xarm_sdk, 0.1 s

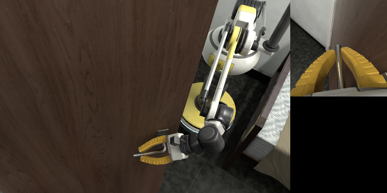R 933 -11 1021, 46 -71 -53, -65 -68 35, 13. Camera 1288 187 1926, -51 -30 -80, -56 83 5
arm.set_servo_cartesian([933.1, -10.5, 1021.5, 146.7, -50.6, -16.8])
arm.set_gripper_position(96)

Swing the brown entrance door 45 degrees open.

arm.set_servo_cartesian([940.1, -4.8, 1019.5, 147.1, -51.7, -17.4])
arm.set_gripper_position(18)
